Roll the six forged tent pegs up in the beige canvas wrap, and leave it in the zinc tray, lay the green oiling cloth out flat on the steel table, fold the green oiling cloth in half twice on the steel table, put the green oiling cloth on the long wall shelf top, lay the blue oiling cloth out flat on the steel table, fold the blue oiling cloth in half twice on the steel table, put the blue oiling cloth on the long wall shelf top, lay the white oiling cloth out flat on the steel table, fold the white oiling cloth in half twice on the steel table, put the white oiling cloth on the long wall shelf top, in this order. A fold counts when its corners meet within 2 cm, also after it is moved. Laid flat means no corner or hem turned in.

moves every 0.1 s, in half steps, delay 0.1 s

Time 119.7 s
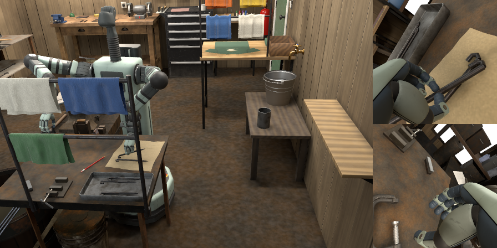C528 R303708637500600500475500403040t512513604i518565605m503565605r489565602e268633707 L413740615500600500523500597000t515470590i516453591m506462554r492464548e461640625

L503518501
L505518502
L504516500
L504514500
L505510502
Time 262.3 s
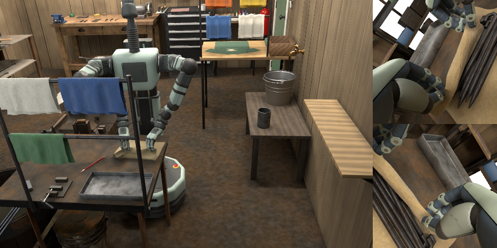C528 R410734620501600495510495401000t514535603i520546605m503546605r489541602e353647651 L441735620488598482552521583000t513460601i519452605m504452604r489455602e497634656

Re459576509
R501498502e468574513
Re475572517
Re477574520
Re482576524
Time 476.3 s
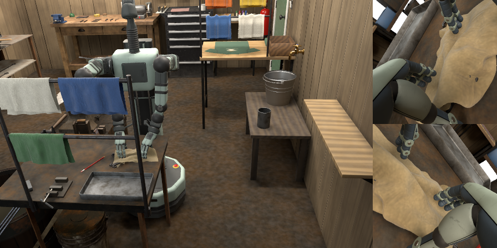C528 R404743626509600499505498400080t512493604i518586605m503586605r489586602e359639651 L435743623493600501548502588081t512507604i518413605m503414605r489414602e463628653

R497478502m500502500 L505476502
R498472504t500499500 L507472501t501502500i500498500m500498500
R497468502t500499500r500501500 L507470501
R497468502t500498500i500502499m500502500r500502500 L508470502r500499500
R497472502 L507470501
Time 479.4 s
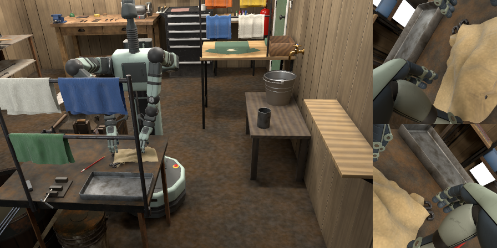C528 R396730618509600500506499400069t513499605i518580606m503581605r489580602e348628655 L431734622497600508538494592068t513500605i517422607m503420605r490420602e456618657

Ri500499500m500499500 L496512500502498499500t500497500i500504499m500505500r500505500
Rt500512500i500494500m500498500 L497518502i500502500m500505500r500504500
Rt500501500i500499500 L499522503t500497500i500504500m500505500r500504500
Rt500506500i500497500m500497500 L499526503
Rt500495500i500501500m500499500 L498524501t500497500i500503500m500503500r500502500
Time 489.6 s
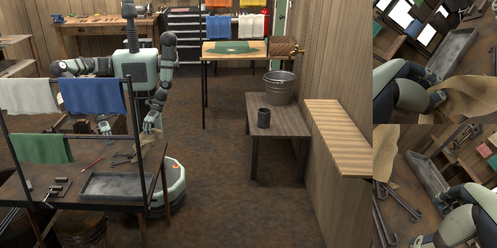C528 R387725625518596477533472410060t512503605i518575606m503575605r489576602e322633664 L440707618485598488540518590000t517462602i522451606m504451605r489456603e473600668

R496498505495496498500 L497486502495500503500
R498498504495496498500 L498488501
R498500504 L499490503497500502500
L501492502
L501496502
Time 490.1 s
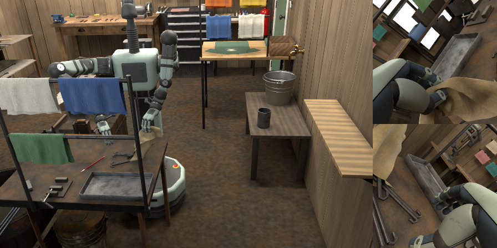C528 R386725625519595475535469412060t512503605i518575606m503575605r489576602e320635665 L439705618483597484540521589000t517462602i522451606m504451605r489456603e474599669

hold
hold
hold
hold
hold
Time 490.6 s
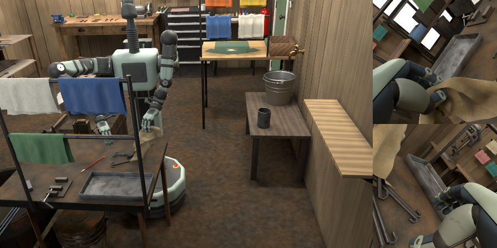C528 R386725625519595475535469411060t512503605i518575606m503575605r489576602e320635665 L439704618483597484540521589000t517462602i522451606m504451605r489456603e474599669

hold
hold
hold
R499498503499498498500 L501496502
L501494502
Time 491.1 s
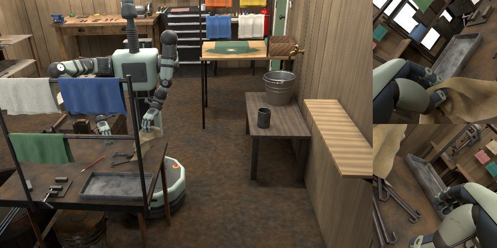C528 R386725625520595475535469412060t512503605i518575606m503575605r489576602e319635666 L439704618483597484540521589000t517462602i522451606m504451605r489456603e474599669

R499498503497496499500 L501490502497500502500
R498498505495494498500 L501488502
R498500505495492498500 L501484502494500501500
R498500505495492498500 L500482500494500501500
R498498505494492497500 L500482500495500503500
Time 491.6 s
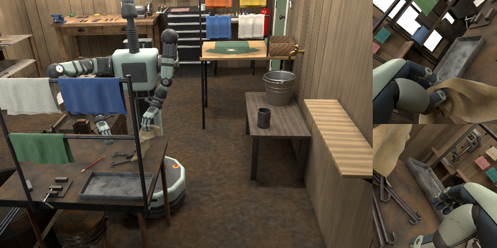C528 R385725625522593472540465415060t512503605i518575606m503575605r489576602e317637667 L439701617482596481540525588000t517462602i522451606m504451605r489456603e475598670

R497498506494492497500 L501482502493500504500
R497500506494492497500 L501482502493500504500
R498500505494492497500 L502482499495500503500
R498498505494492497500 L502482499495502503500
R498498504495492496500 L501484502495500503500
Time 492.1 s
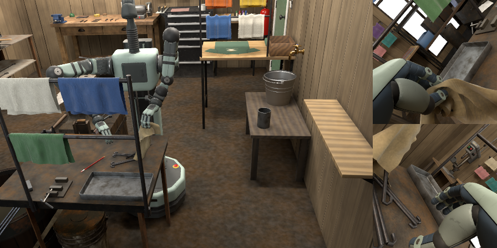C528 R385725626527591469544460420060t512503605i518575606m503575605r489576602e314640669 L439698617480595476539530587000t517462602i522451606m504451605r489457603e477597672

R498498504495492496500 L501484502493500504500
R498498505494492497500 L500482500492500502500
R497500506494492497500 L503482501494500501500
R497500506495492496500 L503482501495500503500
R498500504495492496500 L503482501495500503500
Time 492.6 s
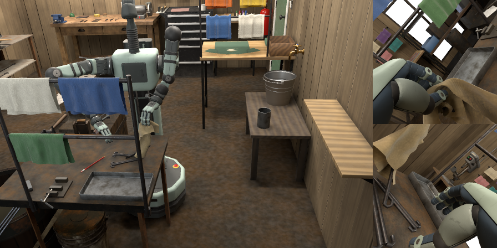C528 R384725627532589467549455425060t512503605i518575606m503575605r489576602e312643671 L439693616478593471538536585000t517462602i522451606m504451605r489457603e479595673

R498500504494492497500 L502484499495500503500
R498498505495492498500 L502486499495500503500
R498498505496492498500 L503486501495500503500
L504488502
R499500503499498498500 L502494503498500501500
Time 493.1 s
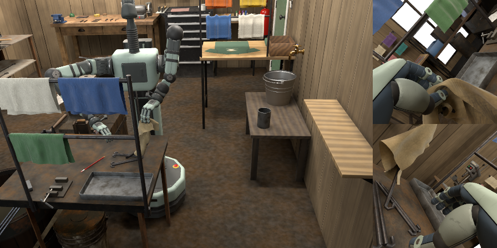C528 R383725628537586466553450431060t512503605i518575606m503575605r489576602e310645672 L439690615475591467537540583000t517462602i522451606m504451605r489457603e481595675

L501498502
hold
L501498502
hold
hold
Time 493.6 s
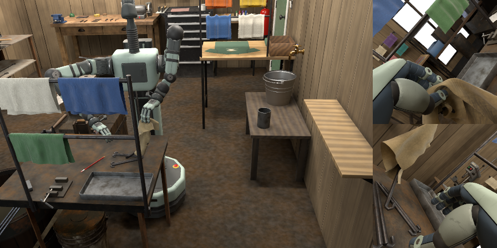C528 R383725628538586466553450431060t512503605i518575606m503575605r489576602e310645672 L439690615475591467537541583000t517462602i522451606m504451605r489457603e482595675

hold
hold
hold
hold
hold
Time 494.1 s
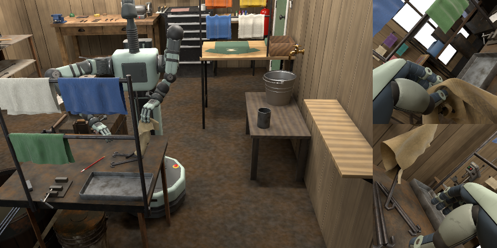C528 R383725628538586466553450431060t512503605i518575606m503575605r489576602e310645672 L439689615475591467537541583000t517462602i522451606m504451605r489457603e482595675

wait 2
R504498502501502497500
R504498502502504495500 L501496502
R505496502504506491500t500502500m500499500 L501494502498500501500
R508496502506510485500t500508500i500497500m500497500r500499500 L501492502
R509496504507512480500t500499500i500501500m500500499 L501492502497500502500
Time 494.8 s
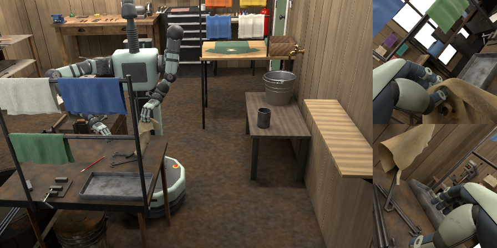C528 R384724628541585466547449428058t513504605i518575606m503575605r489576602e310647672 L439689615475591466537541583000t517462602i522451606m504451605r489457603e482594675

R509496504509514479500t500504500i500497500m500498500 L501492502
R511496503511516478500t500497500i500501500m500501500 L501492502497500502500
R513496502510516476500r500499500 L501492502
R513496502510516476500i500501500 L501492502498500501500
R513498502508516477500t500499500m500499500 L501492502497500499500
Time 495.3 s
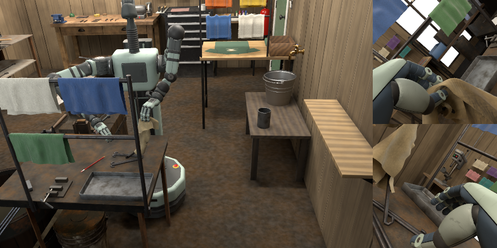C528 R387723628552579467528447420056t512505605i518574606m503574605r489575602e310652672 L439688615474590464537544582000t517462602i522451606m504451605r489457603e483594676

R514496504508514477500t500502500 L501492502496500500500
R513496502510514476500t501509500i500496500m500497500 L501490502497500502500
R513498502510514476500t500500499i500499500m500499500 L503490501
R514498501508516477500t500504500i500497500m500498500r500499500 L503492501497500502500
R515498503508516477500t500496500i500501500m500501500 L501492502
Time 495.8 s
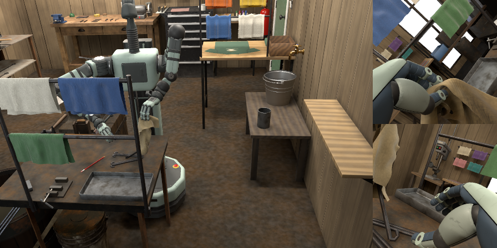C528 R391723628564569465505451413051t513509605i517572606m503572605r490575602e311660672 L439686615474589462537545581000t517462602i522451606m504451605r489457603e484594676

R515498503510516476500 L501492502
R514498501510516476500t500497500i500501500m500501500 L499492503498502501500
R514498501508514477500t500499500r500499500 L499492503497500502500
R514498501508514477500t500502500m500499500 L502492503497500502500
R514498501510516476500t500509500i500496500m500497500e510536506 L502492503497500502500
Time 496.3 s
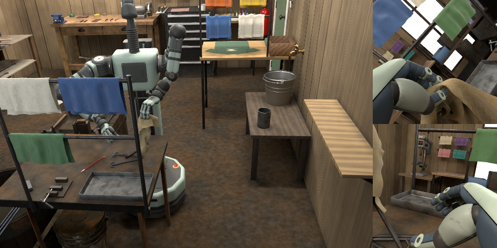C528 R395722628572557461483460410055t513506605i517573606m503573605r490574602e315669671 L439684615473588460536548580000t517462602i522451606m504451605r489457603e485594677

R514498501511516478500t500500499i500499500m500499500e506542515 L501492502
R514498501509516479500t500504500i500497500m500498500r500499500e505544518 L501492502498500501500
R517498502508514477500t500496500i500501500m500501500e510546517 L501490502497500502500
R517500502510514476500t500498500e512544516 L501492502497500502500
R517498502510516476500m500501500e514544517 L501492502
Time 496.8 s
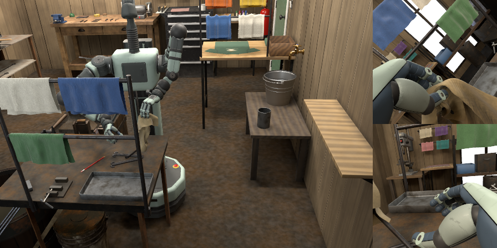C528 R399722627577544455463473411048t513510605i517570606m503571605r490572602e317680674 L439682614471586458536550579000t517462602i522451606m504451605r489457603e486594677

R517498502508516477500i500500499m500499500r500499500e517546518 L501492502497500499500
R517500502508514477500m500499500e520546519 L499492503496500500500
R517500502508514477500e521544520 L499492503497500502500
R517498502509514479500e521540520 L501490502
R515498503508512482500e519536521 L501492502498500501500
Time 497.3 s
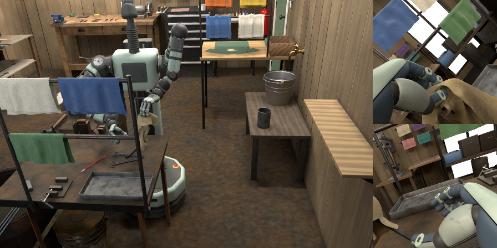C528 R404721627579530446446492416051t513508605i518571605m503571605r490572602e323694681 L439680614471585456535552578000t517462602i522451606m504451605r489457603e487593678

R510498501505508488500e514528517 L501494502
R505500502503506494500e509518511 L501496502498500501500
R504500502501502497500
R501498502
hold
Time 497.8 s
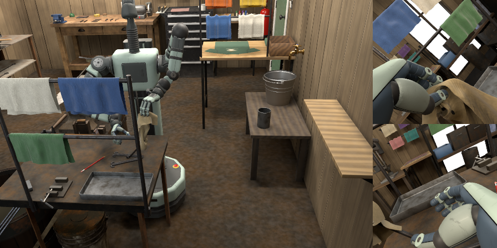C528 R406721627578526443441500419051t513508605i518571605m503571605r490572602e325699683 L439680614470584455535553577000t517462602i522451606m504451605r489457603e488593678

hold
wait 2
L500498500
L501498497
L504500491
L506502485
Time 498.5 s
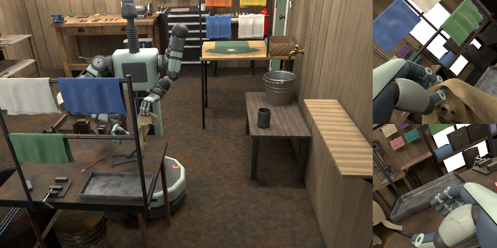C528 R406721627578526443441500419051t513508605i518571605m503571605r490572602e325699683 L439680613470584455535553577000t517462602i522451606m504451605r489457603e488594678

L507504480
L506504478
L506504478m500508496
L506504478
L507504475
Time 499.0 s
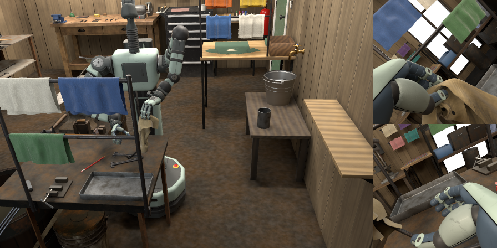C528 R406721627578526443441500419051t513508605i518571605m503571605r490572602e325698683 L441681607470584455535553577000t517462602i522451606m504451605r489457603e488596675

L507502475
L505502476
L505502476
L505502476
L505502476
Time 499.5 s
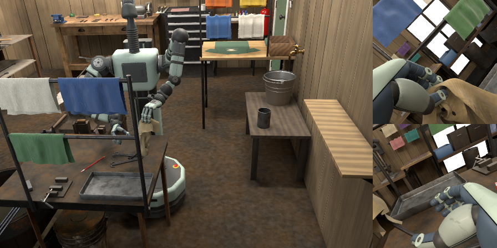C528 R406721627578526443441500419051t513508605i518571605m503571605r490572602e325699683 L442682600470584455535553577000t517462602i522451606m504451605r489457603e487599672

L505502476
L504502475
L502502476
L503502477
L503502477
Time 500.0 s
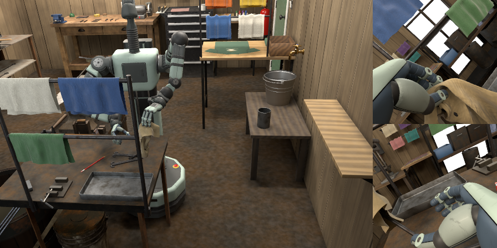C528 R406721627578526443441500419051t513508605i518571605m503571605r490572602e325699683 L443684592470584455535553577000t517462602i522451606m504451605r489457603e487602669

L504500475
L504500475
L502500476
L502500476
L502500476
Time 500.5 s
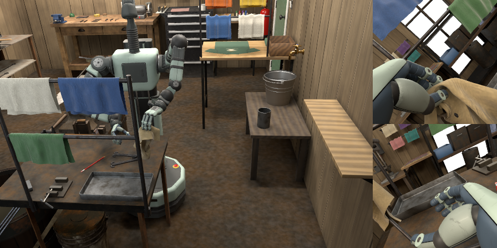C528 R406721627578526443441500419051t513508605i518571605m503571605r490572602e325699683 L444685585470584455535553577000t517462602i522451606m504451605r489457603e486606666

L502502476
L502500476
L502500478
L502500483
L500500488
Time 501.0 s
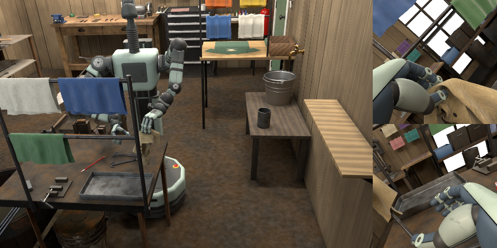C528 R406721627578526443441500419051t513508605i518571605m503571605r490572602e325699683 L444686578470584455535553577000t517462602i522451606m504451605r489457603e485609663

L501498493
hold
hold
hold
hold
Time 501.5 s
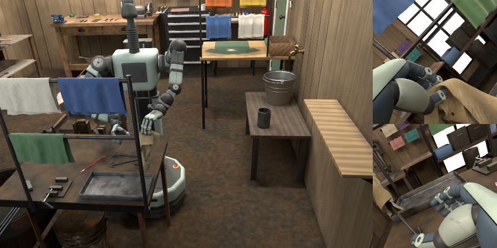C528 R406721627578526443441500419051t513508605i518571605m503571605r490572602e325699683 L444686577470584455535553577000t517462602i522451606m504451605r489457603e485610663

hold
hold
hold
hold
hold
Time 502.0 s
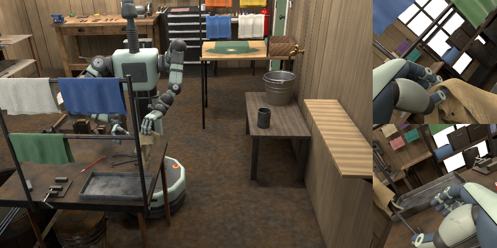C528 R406721627578526443441500419051t513508605i518571605m503571605r490572602e325699683 L444686577470584455535553577000t517462602i522451606m504451605r489457603e485610663

hold
hold
hold
hold
hold
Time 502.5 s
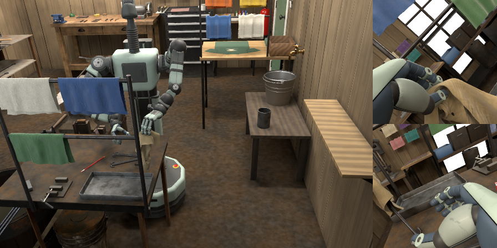C528 R406721627578526443441500419051t513508605i518571605m503571605r490572602e325699683 L444686577470584455535553577000t517462602i522451606m504451605r489457603e485610663

hold
hold
hold
R502498496501500502500i500499501e501502502
R504498491503500505500r500499500
R505498481508502509500t500501500i500499500m500499500
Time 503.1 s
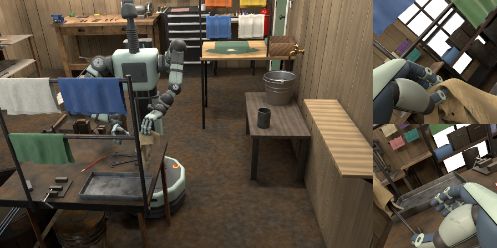C528 R406721626578527443441500419051t513508605i517571605m503571605r490572602e325699684 L444686577470584455535553577000t517462602i522451606m504451605r489457603e485610663

R508496470511502515500i500499500m500498500r500499500
R515498462515500519500t500506500i500498500r500499500e507478471
R518502458516500521500t500501500i500499500e507474471
R518502458517500522500t500504500i500498500m500499500r500499500e508474470
R518502458517502522500t500499500i500499500m500499500r500499500e509480474
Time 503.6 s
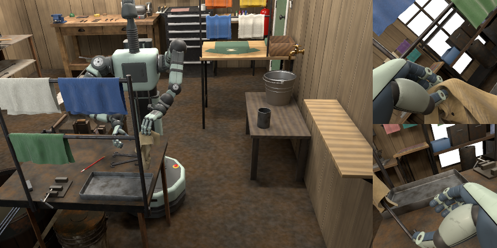C528 R410722615571548447440501420045t513511605i517569605m504569605r490570602e327693676 L444686577470584455535553577000t517462602i522451606m504451605r489457603e485610663

R520504461516502523500t500499500r500498500e514494485
R520504463516500523500t499500500i500499500m500499500
R520506466517500522500t500501500m500499500
R521508468517502522500i500499500m500498500r500498500
R522510469516500523500t501504500i500498500
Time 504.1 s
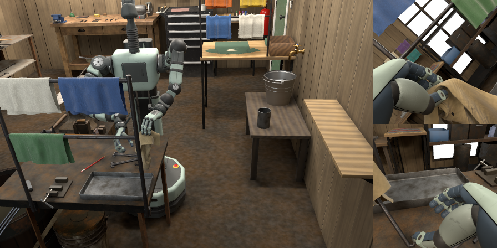C528 R414724604557568455438500422044t512511605i517567605m504567605r490568602e335696674 L444686577470584455535553577000t517462602i522451606m504451605r489457603e485610663

R523510471514500520500t500501500i500499500
R525514475509500511500
R524516477
R524518477
R524520477t500501500i500499500
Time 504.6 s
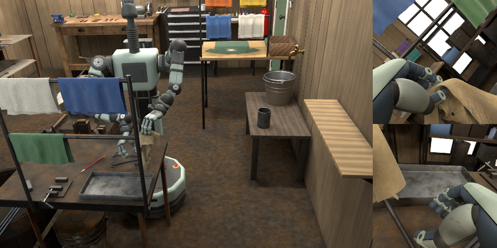C528 R420729597551576460438500422041t513513605i517566605m504566605r490567602e346699672 L445686577470584455535553577000t517462602i522451606m504451605r489457603e485610663

R523520480t500501500m500499500
R520518486t500501500
R512514493t500499500
R507506496500500500500
R502502499
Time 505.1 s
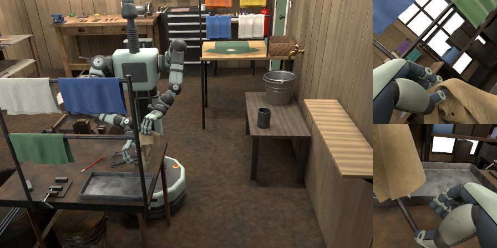C528 R425734593551576460438500422040t513513605i517565606m504566605r490567602e352699670 L445686577470584455535553577000t517462602i522451606m504451605r489457603e485610663

hold
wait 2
R501500502
R503502501t500501500r500499500
R508508498
R511512496i500499500m500499500r500499500
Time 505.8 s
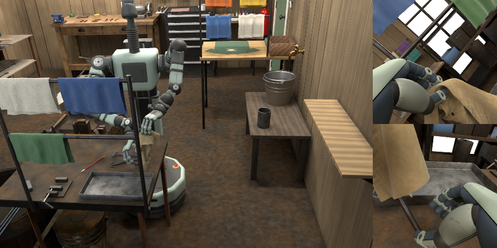C528 R426734592551576460438500422040t513513605i517565606m504566605r490566602e353699670 L445686577470584455535553577000t517462602i522451606m504451605r489457603e485610663

R513514495t500501500
R513514495t500501500m500499500r500499500
R513514495t500501500
R510512497t500501500i500499500m500499500r500498500
R506510499t500504500i500497500
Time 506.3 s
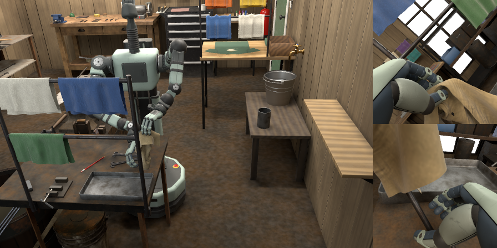C528 R429739590551576460438500422038t513514605i517565606m504564605r490565603e358698669 L445686577470584455535553577000t517462602i522451606m504451605r489457603e485610663

R504506500t500501500i500499500
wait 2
Rt500502500i500498500m500498500r500498500
Rt500503500m500499500
Rt500510498i500494499m500497499
Rt500501500i500498500m500499500
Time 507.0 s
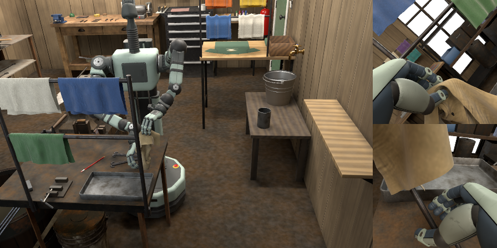C528 R430740590551576460438500422032t513518605i517561605m504563605r490562603e359698668 L445686577470584455535553577000t517462602i522451606m504451605r489457603e485610663

Rt500499500i500499500m500499500r500498500
Rt500498500m500501500r500497500
Rt500505499i500497499m500499500
Rt500500501i500499500
Rt500500501m499500500
Rt501507498i500495499m500498499
Rt500501500i500499500m500499500r500498500
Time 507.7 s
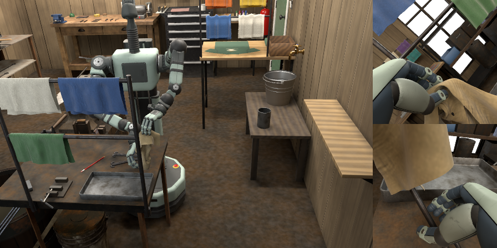C528 R430740590551576460438500422027t513520605i517558605m503561605r490559603e359698669 L445686577470584455535553577000t517462602i522451606m504451605r489457603e485610663

Rt500501500i500499500m500496500r500497500
hold
Rt500502500i500499500m500501500
Rt500509498i500495499m500500499r500497500
Rt500501500i500498500m500498500
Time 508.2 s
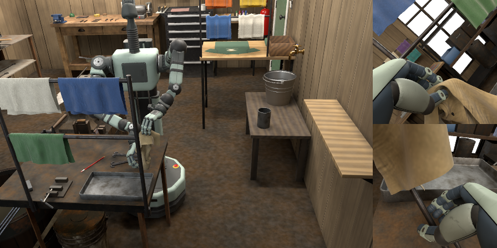C528 R430740590551576460438500422021t513523604i517556605m503558605r490556602e359698669 L445686577470584455535553577000t517462602i522451606m504451605r489457603e485610663

Rt500500501m500496501
hold
Rt500502500i500499500m500501500
Rt501511497i500494499m500498499
Rt500502500i500500501m500498500r500498500
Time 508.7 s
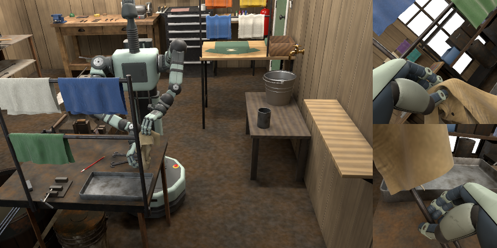C528 R430740590551576460438500422016t513526605i517554605m503555605r490554602e359698669 L445686577470584455535553577000t517462602i522451606m504451605r489457603e485610663

Ri500499501m500496501
Rt499500500m500499500
Rt501510497i500493498m500497499
Rt500500501i500497500m500498500r500498500
Rt500497501i500499500m500501500r500496500
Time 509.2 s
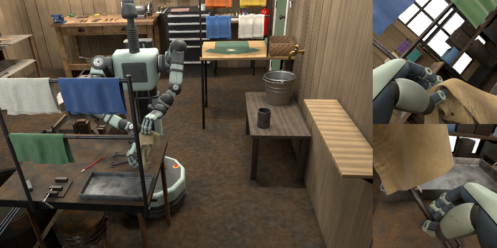C528 R430740590551576460438500422005t513533603i517549605m503552605r490552602e359698669 L445686577470584455535553577000t517462602i522451606m504451605r489457603e485610663

Rt500504498i500496498m500499499r500494500
Rt501515494i500490496m500495498r500499500
Rt502520492i500488496m500493498r500496500
Rt502515494
hold
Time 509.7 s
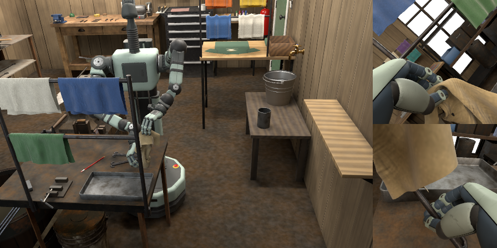C528 R430740590551577460438500422000t513539601i518545604m503547603r490547603e359698669 L445686577470584455535553577000t517462602i522451606m504451605r489457603e485609663

Rt502511495i498490496r500498499
Rm500498500
Ri499490496r500499500
hold
Rt503512495i500489496r500499500
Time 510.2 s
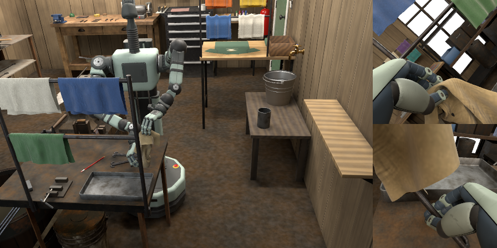C528 R430740590551576460438500422000t512540601i517545605m503545604r490543602e359698669 L445686577470584455535553577000t517462602i522451606m504451605r489457603e485609663

Rm501498499
Ri499489495r500499500
Rt503513494i499488495m500497499r500499500
Rm500497499
hold
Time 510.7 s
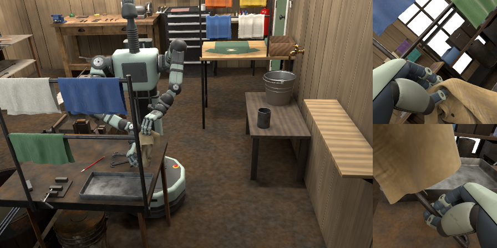C528 R430740590551576460438500422000t512540602i518545605m504545604r490542602e359698669 L445686577470584455535553577000t517462602i522451606m504451605r489457603e485609663

Rr500499500
hold
hold
hold
hold
